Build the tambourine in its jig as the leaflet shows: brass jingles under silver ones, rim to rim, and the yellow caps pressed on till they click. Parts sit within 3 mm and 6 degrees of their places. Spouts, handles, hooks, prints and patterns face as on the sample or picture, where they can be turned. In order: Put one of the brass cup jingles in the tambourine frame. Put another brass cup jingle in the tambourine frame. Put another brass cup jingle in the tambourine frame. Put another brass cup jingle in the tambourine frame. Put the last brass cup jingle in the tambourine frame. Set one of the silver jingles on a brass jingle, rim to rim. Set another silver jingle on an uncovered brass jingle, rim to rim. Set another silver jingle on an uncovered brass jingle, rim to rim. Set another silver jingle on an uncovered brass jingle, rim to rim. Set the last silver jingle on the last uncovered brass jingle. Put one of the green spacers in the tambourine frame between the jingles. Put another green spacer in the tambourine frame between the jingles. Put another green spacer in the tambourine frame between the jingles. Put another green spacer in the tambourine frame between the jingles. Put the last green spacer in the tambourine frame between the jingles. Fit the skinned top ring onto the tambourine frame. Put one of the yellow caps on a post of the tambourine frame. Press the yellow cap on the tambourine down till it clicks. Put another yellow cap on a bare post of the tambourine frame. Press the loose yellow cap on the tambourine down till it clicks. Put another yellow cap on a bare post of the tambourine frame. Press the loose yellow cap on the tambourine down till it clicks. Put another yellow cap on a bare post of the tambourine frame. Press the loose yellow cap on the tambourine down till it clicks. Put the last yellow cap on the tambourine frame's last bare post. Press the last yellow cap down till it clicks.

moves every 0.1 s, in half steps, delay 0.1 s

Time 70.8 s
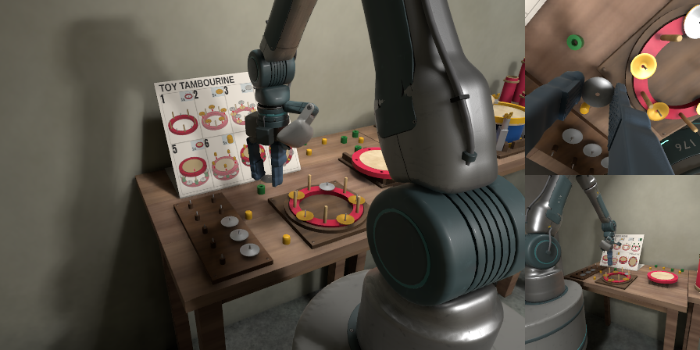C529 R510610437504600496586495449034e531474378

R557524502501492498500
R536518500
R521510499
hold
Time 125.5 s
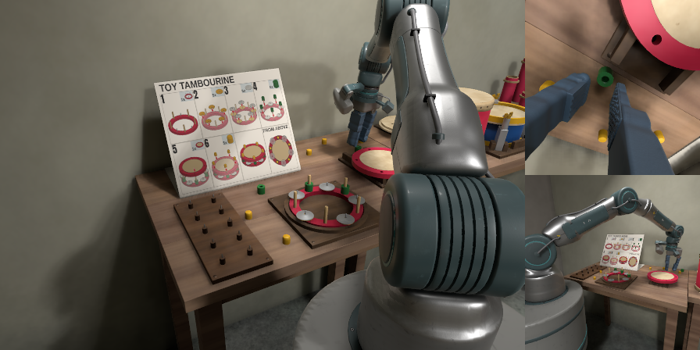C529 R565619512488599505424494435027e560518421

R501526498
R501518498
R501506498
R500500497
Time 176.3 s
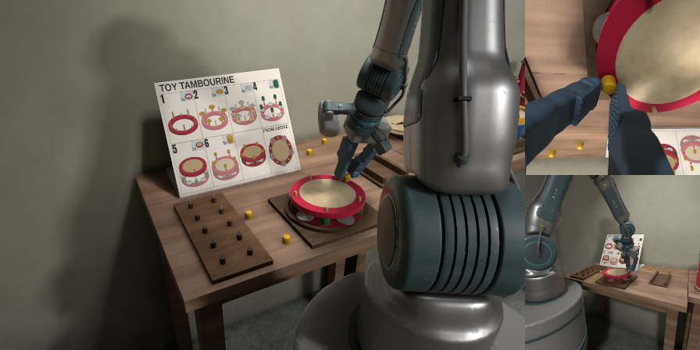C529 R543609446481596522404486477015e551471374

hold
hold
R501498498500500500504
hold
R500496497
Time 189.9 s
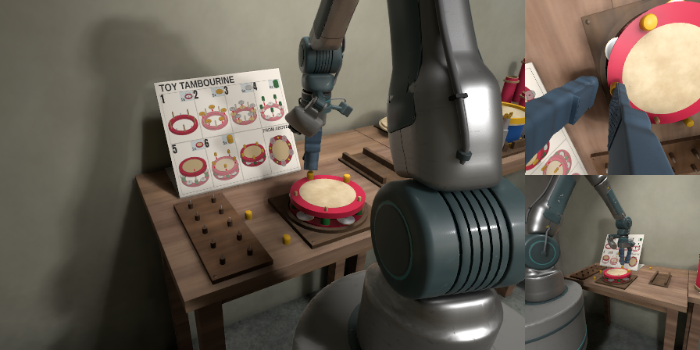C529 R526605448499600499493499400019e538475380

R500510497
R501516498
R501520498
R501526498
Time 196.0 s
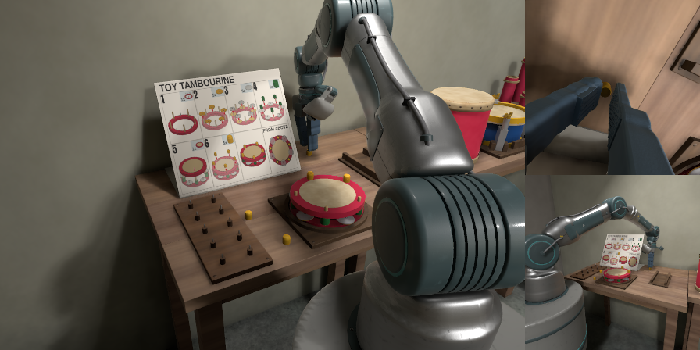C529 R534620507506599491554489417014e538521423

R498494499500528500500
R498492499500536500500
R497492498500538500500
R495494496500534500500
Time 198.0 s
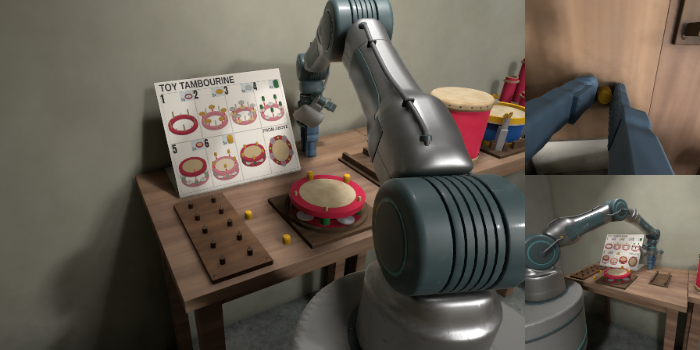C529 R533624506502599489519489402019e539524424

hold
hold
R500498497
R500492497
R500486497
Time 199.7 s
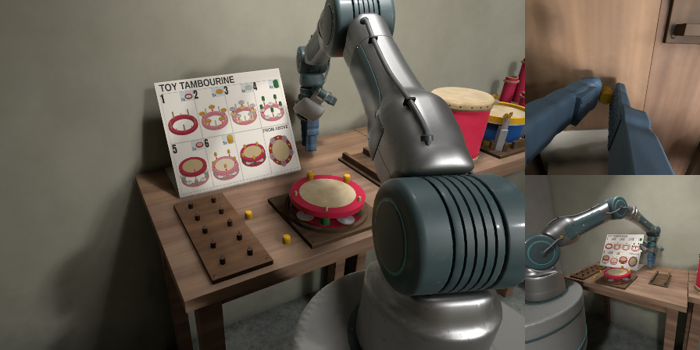C529 R533620506502599489519489402015e539521423

R502470478
R504448462500498500500
R509436446
R513438426500496500500
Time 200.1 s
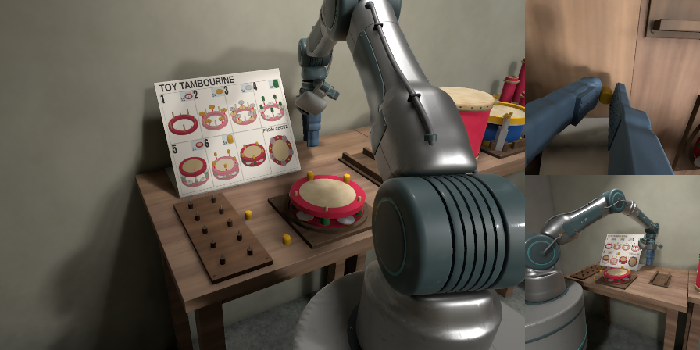C529 R534610498502599489519489403015e540509417

R515452407500496500500
R515472397500496500500
R516488393498496499500
R517496391498496499500
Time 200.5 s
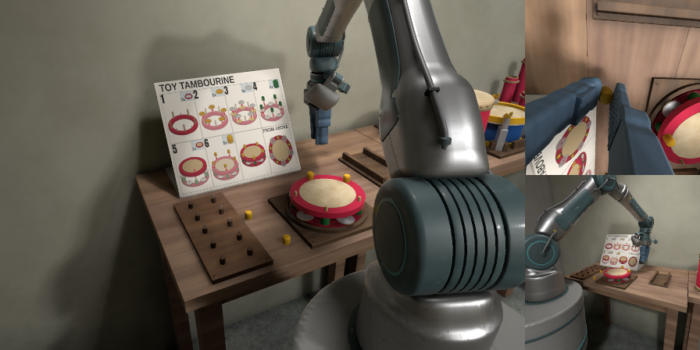C529 R537604477502599490523490403015e542490402

R519496392
R519496392497496500500
R517498391497496500500
R517498391498496499500
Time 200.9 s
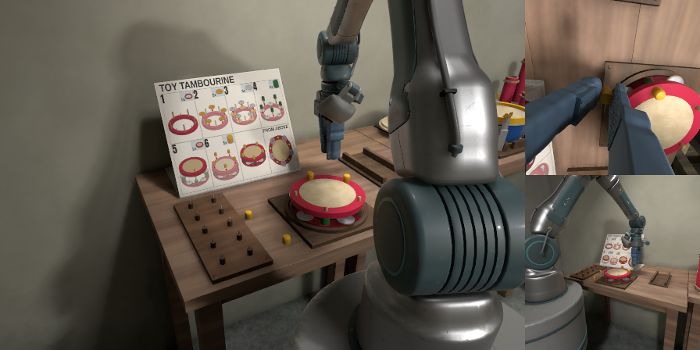C529 R541604454502599490525490404015e544478387

R519498392
R518502394500496500500
R517506398
R514508414497498500500
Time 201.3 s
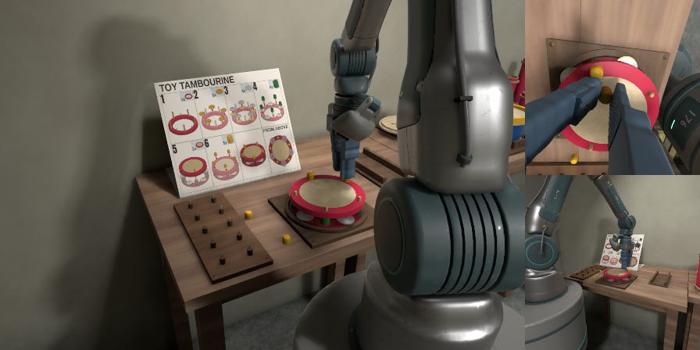C529 R545604433503600491528490404015e545471375

R511510432
R508510455
R504506472
R503502487
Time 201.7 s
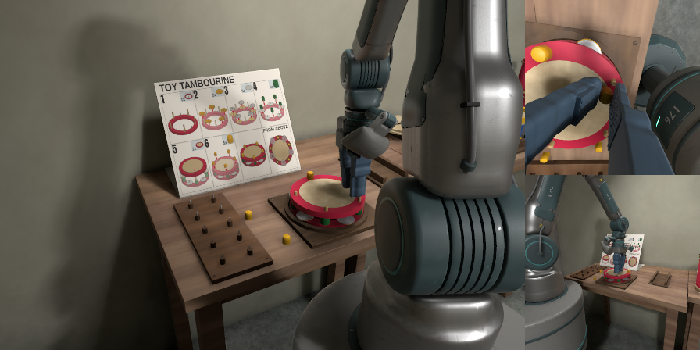C529 R547607420503599490528489405015e546468367

hold
hold
R498498499
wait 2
R511498499
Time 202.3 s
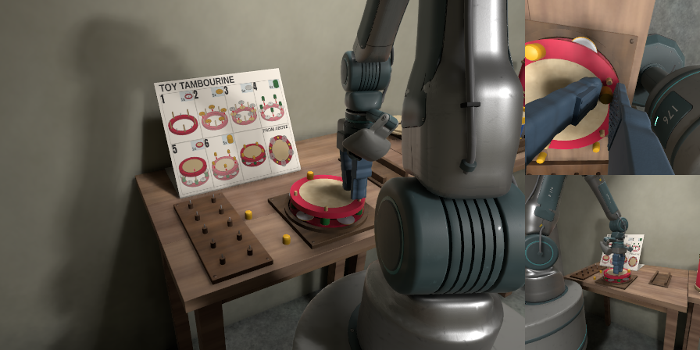C529 R547607420503599489528489405015e546468367

R518500499
R516502500
R506502499
R498506499
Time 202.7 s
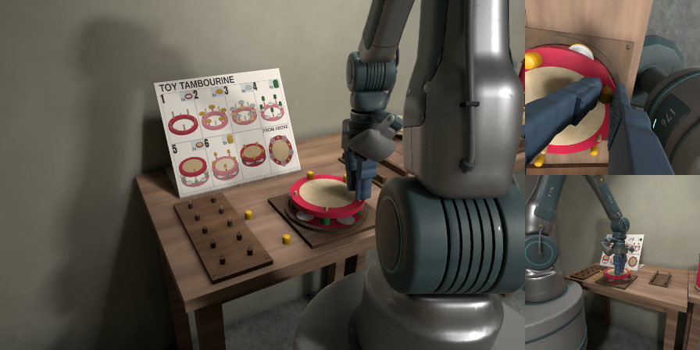C529 R550608420503599489528489405015e548468368

R498510499
R500508497
R500504497
R500502497
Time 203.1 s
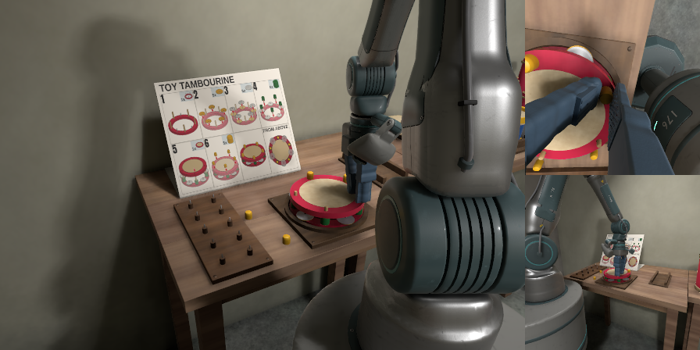C529 R550610420503599489528489405015e547469370

hold
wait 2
R498498499500500500504
hold
R501496498
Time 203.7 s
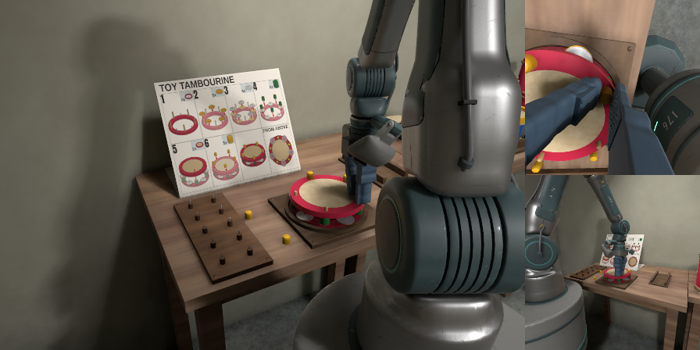C529 R550610420503599489528489405015e547469370

R501492498
R500482497503500500500
R498468499507500501500
R496466505510500503500
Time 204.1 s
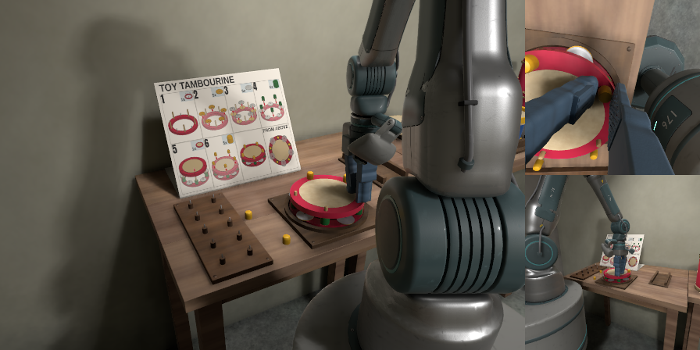C529 R550608420503600490528490405019e547467366

R495480516512500504500
R495494519510500503500
R496502512506500502500
R498506503504500501500
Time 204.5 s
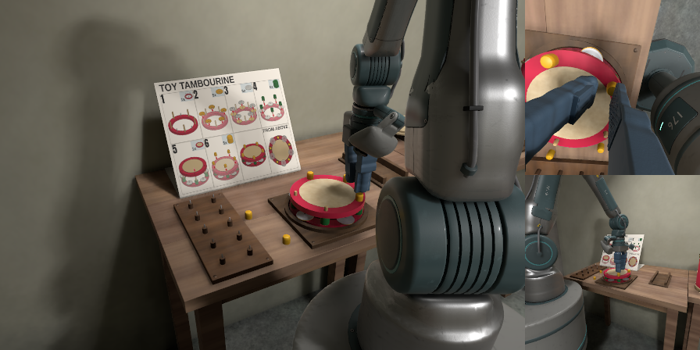C529 R549604423500600498528498404019e548466363

R500506497
R500508497
R500514497
R500518497
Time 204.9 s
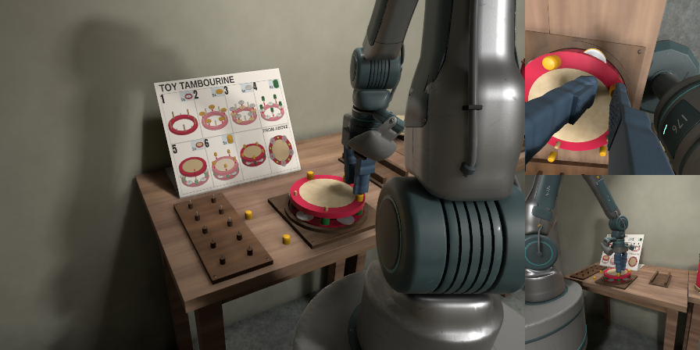C529 R549606423500600500528499404019e548467364

R500526497
R500532497
R500540497
R500542497
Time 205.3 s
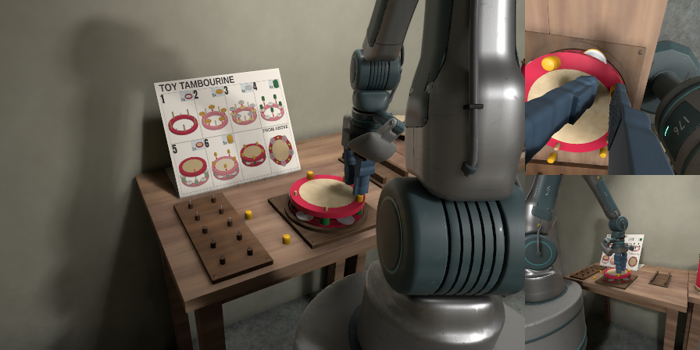C529 R549606423500600500528500404019e548467365

hold
hold
R500528497
R500514497
R500496497
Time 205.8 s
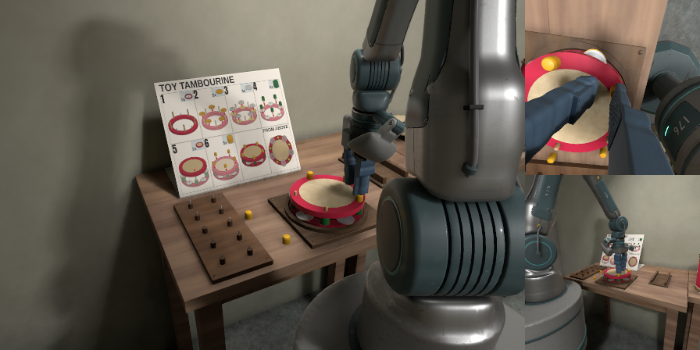C529 R549606423500600499528499404019e548467365

R494480498
R468476498500498500500
R437482496498494499500
R412490499496492499500
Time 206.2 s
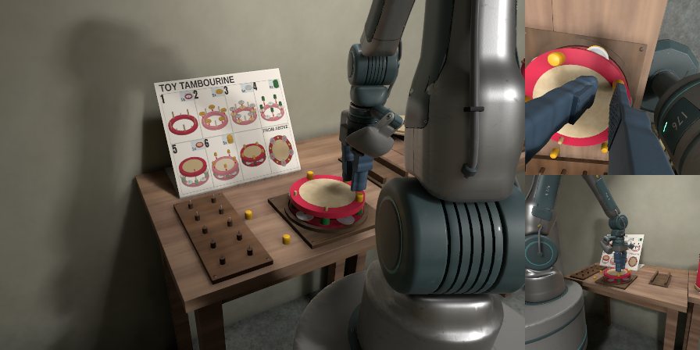C529 R544603423500600499529499404019e545466362

R398496500496492499500
R395498501496492499500
R393500500494492501500
R393510500494492501500
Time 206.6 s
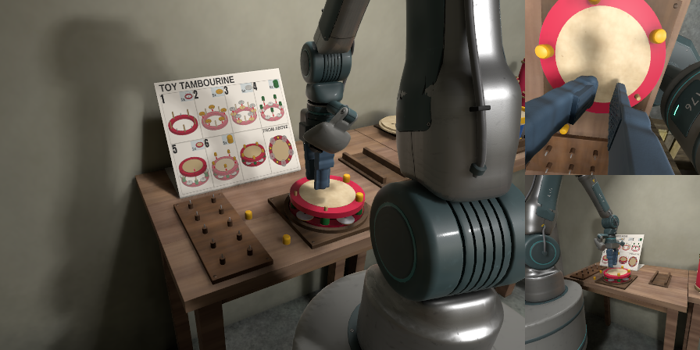C529 R523603424503600495535495407019e536468365

R398522500494492501500
R405538501496492499500
R416548500497492500500
R432548499496494502500
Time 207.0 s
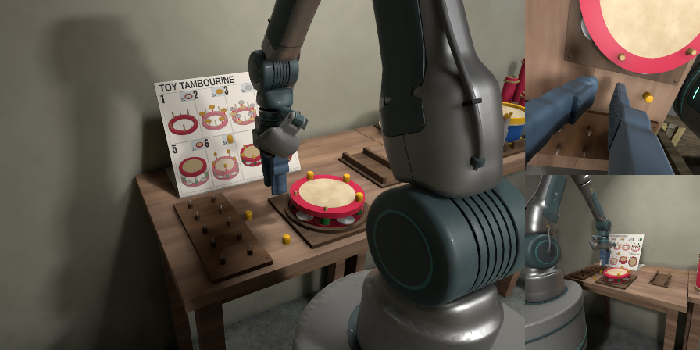C529 R501609424505600492541490409019e524474374

R449542500496496502500
R466530501
R480516499
R491506498
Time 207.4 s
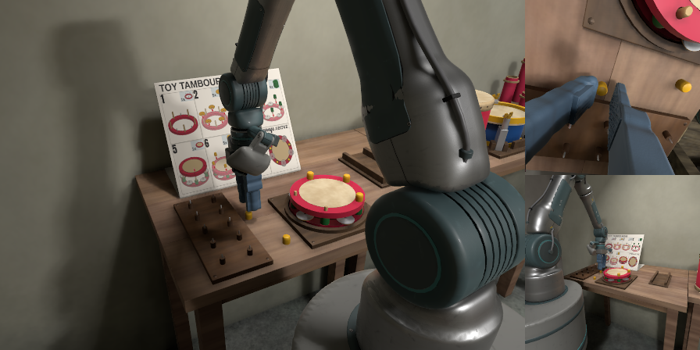C529 R491618424505599490543488410019e518479380

R498500499
hold
hold
hold
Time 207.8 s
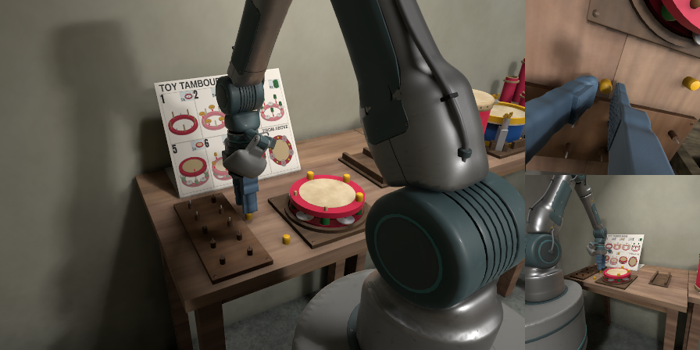C529 R490618424505599490543489410019e517479380

hold
R503498500
hold
R503498500
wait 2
R502508497
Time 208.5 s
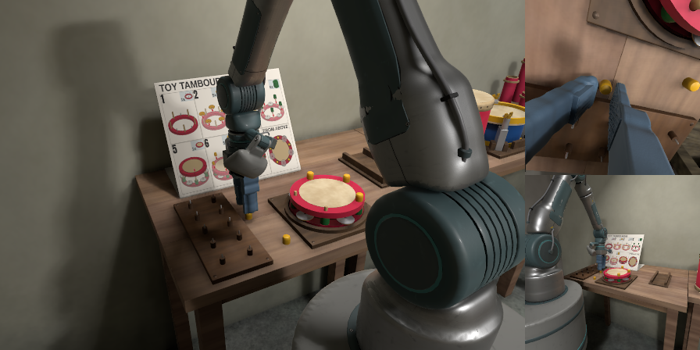C529 R490618424505599490543489410019e518479380

R504518495
R504522495
R502520497
R500514500
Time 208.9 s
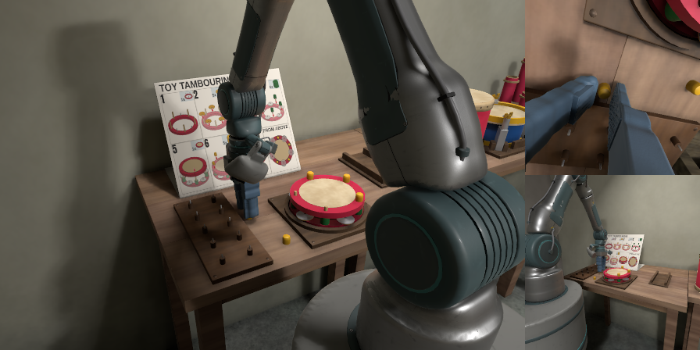C529 R491622424505599490543489410019e516481382

R500508500
hold
hold
R501500498500500500495
hold
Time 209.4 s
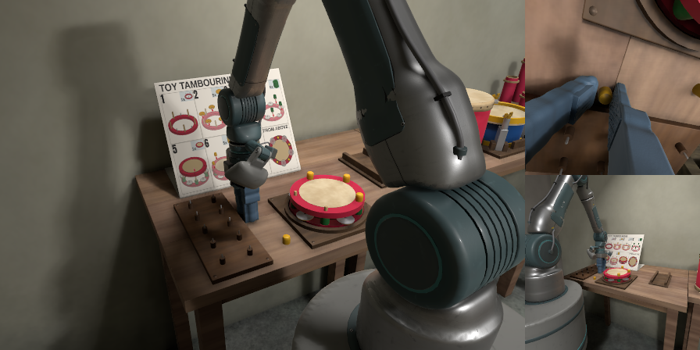C529 R491624424505599490543489410019e516482383

hold
hold
R501498498
R501494498
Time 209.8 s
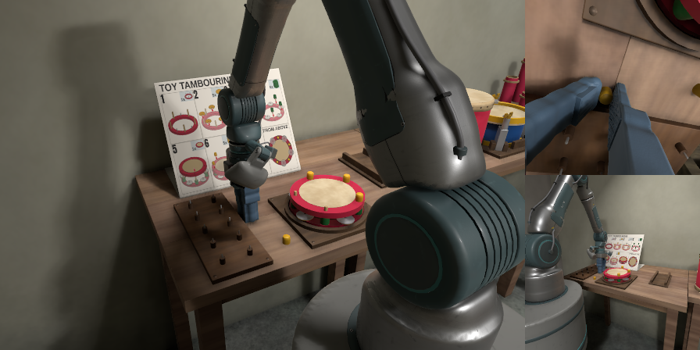C529 R491624424505599490543489410015e516482383

R501486498
R501476498
R501470498
R501480498
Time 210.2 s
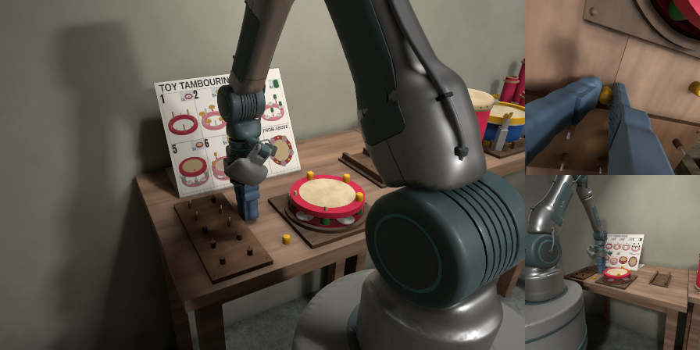C529 R490621424505599490543489410015e517479381

R501492498
hold
hold
R506488499500496500500
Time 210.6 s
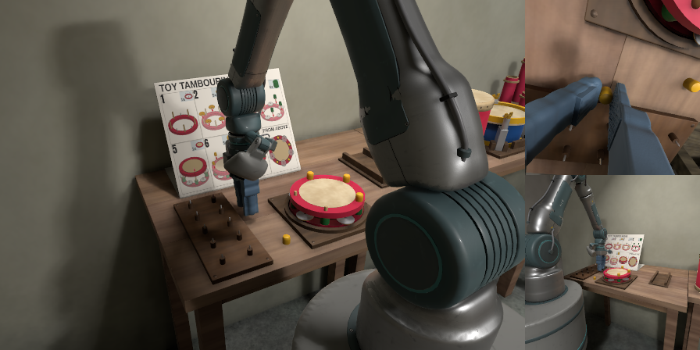C529 R490619424505599490543489410015e517479380

R508474499500492500500
R514454498502484501500
R523442500500474500500
R537440501500470500500
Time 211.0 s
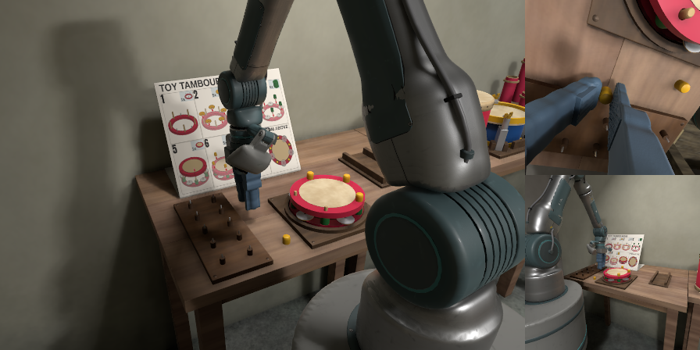C529 R493612424505599491551489415015e521475375

R552448503500468500500
R566470501500466500500
R573496502501468498500
R566510504500472497500
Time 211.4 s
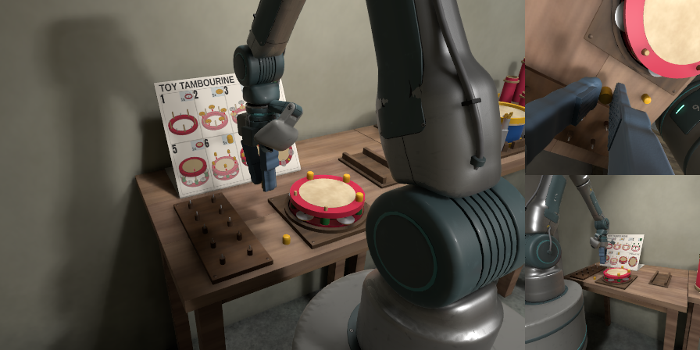C529 R502604424507599492569490428015e528471370

R553512501498478499500
R536510500500488500500
R521506499
R510502500
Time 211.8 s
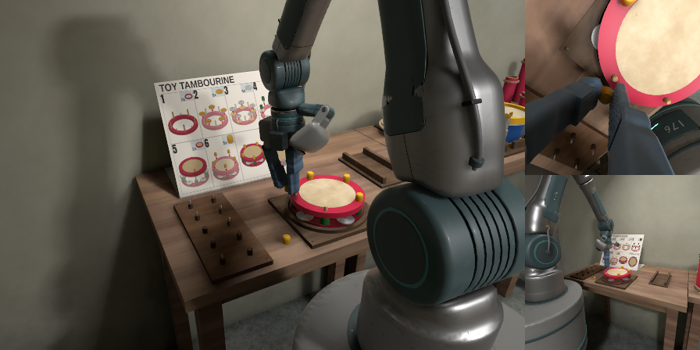C529 R515607425508599493579489440015e532471371

hold
hold
hold
hold
R509498505
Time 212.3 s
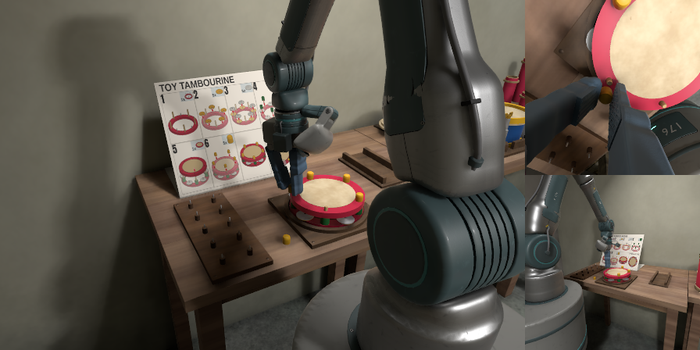C529 R515607425508599493579489440015e532471371

R517498511
R514500508
R503502502
R498506499
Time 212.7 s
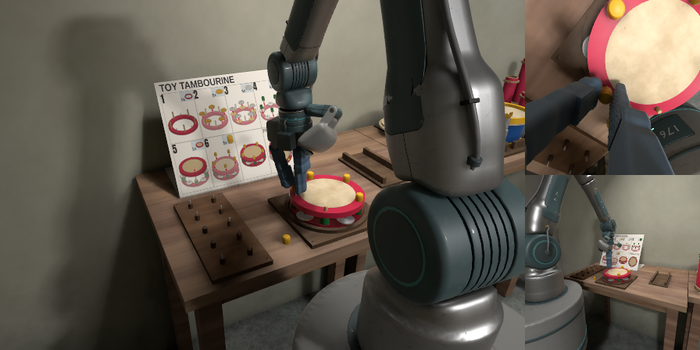C529 R518607427508599493579489440015e533471372

R500510497
R501510498
R501506498
R501502498
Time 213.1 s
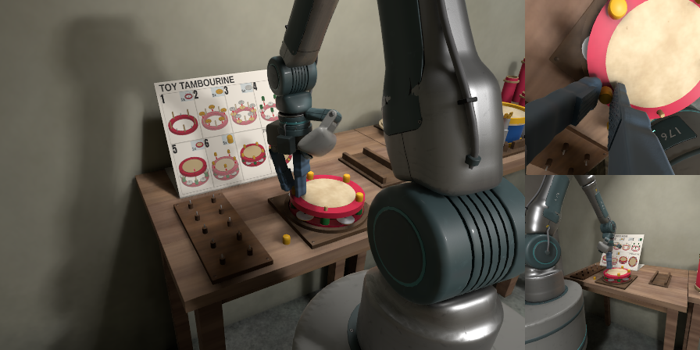C529 R517610427508599493579489440015e532472374

hold
hold
R501498498500500500504
hold
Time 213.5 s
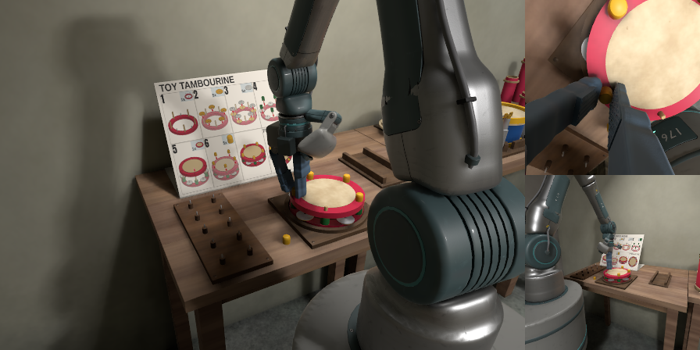C529 R517610427508599493579489440015e532472374

hold
hold
R500496497
R501492498
R501482498502500501500
